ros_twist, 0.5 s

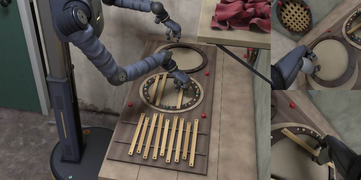R 543 17 32, -1 -15 -99, 100 -6 0, 13, tips 15 27 125, 15 66 126, 7 45 65, -10 42 58, -21 40 54. L 468 362 124, 0 0 -100, -100 6 0, 12, tips 15 -28 124, 15 -66 126, 6 -44 74, -10 -40 66, -21 -39 60. Base. Camera 541 -1525 1285, -12 76 -63, 99 15 -1

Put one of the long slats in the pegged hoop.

right_twist: {linear: {x: 0.001, y: -0.007, z: 0.022}, angular: {x: 0.00, y: 0.00, z: 0.00}}
right_gripper: {position: 0.011}
right_thumb: {thumb_x: 0.000, thumb_y: 0.000, thumb_z: 0.000}
right_index: {index_x: 0.000, index_y: 0.000, index_z: 0.000}
right_middle: {middle_x: 0.000, middle_y: -0.005, middle_z: 0.009}
right_ring: {ring_x: 0.000, ring_y: -0.007, ring_z: 0.009}
right_little: {little_x: -0.001, little_y: 0.000, little_z: 0.005}
left_twist: {linear: {x: 0.000, y: 0.000, z: 0.000}, angular: {x: 0.00, y: 0.00, z: 0.00}}
left_gripper: {position: 0.012}
left_thumb: {thumb_x: 0.000, thumb_y: 0.000, thumb_z: 0.000}
left_index: {index_x: 0.000, index_y: 0.000, index_z: 0.000}
left_middle: {middle_x: 0.000, middle_y: 0.000, middle_z: 0.000}
left_ring: {ring_x: 0.000, ring_y: 0.000, ring_z: 0.000}
left_little: {little_x: 0.000, little_y: 0.000, little_z: 0.000}
cmd_vel: {linear: {x: 0.000, y: 0.000}, angular: {z: 0.000}}
